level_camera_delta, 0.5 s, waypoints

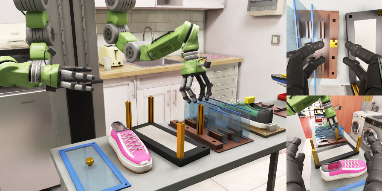R -187 173 856, 96 16 24, 25 0 -97, 126, tips 18 -74 147, 18 74 147, -18 74 147, -18 -74 147. L 203 281 955, 13 96 -23, -87 0 -49, 39, tips 19 28 146, 18 -27 146, -18 -27 147, -18 27 146. Base. Camera 448, -1 27 96, 100 2 0

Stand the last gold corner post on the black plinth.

R500500500t500500500i500500500m500500500r500500500 L502528500499499499489t499494500i500506500m500507500r500493500 B500500500
